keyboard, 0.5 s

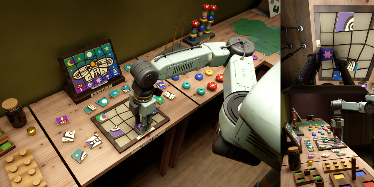R 27 687 557, 0 100 0, -64 0 77, 34. Base. Camera 1418, 2 69 73, 100 -3 0

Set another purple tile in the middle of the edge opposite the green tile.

> f7 z15
